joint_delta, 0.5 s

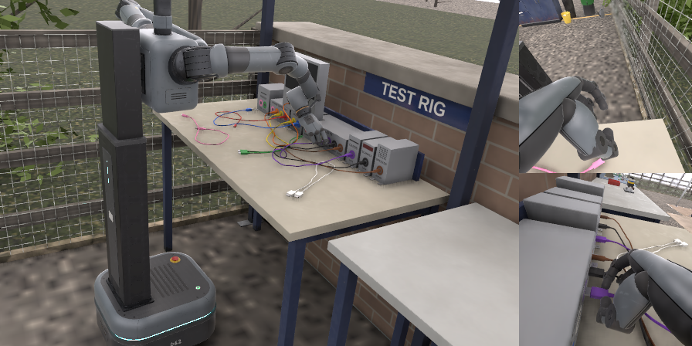R joints 91 34 -116 61 -99 81 -13, 647 -230 877, 40 -14 -91, -33 -94 -1, 4, tips 16 31 107, 25 57 109, 6 45 63, -14 43 56. L joints 98 111 -119 119 -87 102 44, 281 440 989, 5 47 -88, 97 19 16, 18, tips 17 -22 108, 26 -70 109, 6 -44 75, -13 -40 67. Torso joints 676. Base. Camera -629 -1621 1568, 52 75 -41, 83 -55 7

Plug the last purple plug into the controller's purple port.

R506499503499503507497496t503511496i499490494m500500500r500500500 L500500500500500500500501t500500500i501500500m500500500r500500500 B500500500
